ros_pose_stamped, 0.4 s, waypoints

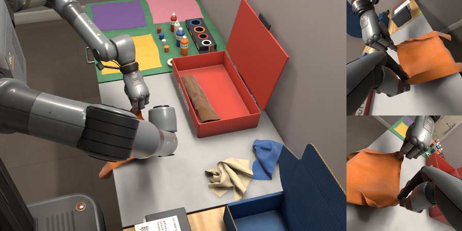R 471 -83 60, 0 -1 -100, 20 98 -1, 0, tips 13 41 123, 24 49 124, 6 45 63, -14 43 56. L 436 68 56, 0 -1 -100, -25 97 -1, 0, tips 15 -40 124, 24 -51 125, 6 -45 64, -14 -43 56. Base. Camera 300 -844 971, 20 67 -72, 96 -28 1
right_pose: {position: {x: 0.4712, y: -0.0825, z: 0.0598}, orientation: {x: 0.099, y: 0.995, z: -0.003, w: 0.002}}
right_gripper: {position: 0.0000}
right_thumb: {thumb_x: 0.0129, thumb_y: 0.0412, thumb_z: 0.1232}
right_index: {index_x: 0.0237, index_y: 0.0492, index_z: 0.1245}
right_middle: {middle_x: 0.0056, middle_y: 0.0452, middle_z: 0.0630}
right_ring: {ring_x: -0.0136, ring_y: 0.0427, ring_z: 0.0560}
left_pose: {position: {x: 0.4355, y: 0.0681, z: 0.0564}, orientation: {x: -0.128, y: 0.992, z: -0.003, w: 0.000}}
left_gripper: {position: 0.0000}
left_thumb: {thumb_x: 0.0155, thumb_y: -0.0399, thumb_z: 0.1241}
left_index: {index_x: 0.0238, index_y: -0.0510, index_z: 0.1250}
left_middle: {middle_x: 0.0056, middle_y: -0.0449, middle_z: 0.0637}
left_ring: {ring_x: -0.0135, ring_y: -0.0427, ring_z: 0.0565}
base: {forward: 0.0000, left: 0.0000, turn_left: 0.000}

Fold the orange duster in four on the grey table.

right_pose: {position: {x: 0.4896, y: -0.0745, z: 0.0635}, orientation: {x: 0.105, y: 0.994, z: -0.003, w: 0.013}}
right_thumb: {thumb_x: 0.0182, thumb_y: 0.0517, thumb_z: 0.1202}
right_index: {index_x: 0.0230, index_y: 0.0395, index_z: 0.1205}
right_middle: {middle_x: 0.0056, middle_y: 0.0447, middle_z: 0.0634}
right_ring: {ring_x: -0.0134, ring_y: 0.0425, ring_z: 0.0563}
left_pose: {position: {x: 0.4661, y: 0.0857, z: 0.0591}, orientation: {x: -0.095, y: 0.995, z: -0.003, w: -0.001}}
left_thumb: {thumb_x: 0.0180, thumb_y: -0.0526, thumb_z: 0.1198}
left_index: {index_x: 0.0229, index_y: -0.0398, index_z: 0.1203}
left_middle: {middle_x: 0.0056, middle_y: -0.0450, middle_z: 0.0637}
left_ring: {ring_x: -0.0134, ring_y: -0.0423, ring_z: 0.0568}
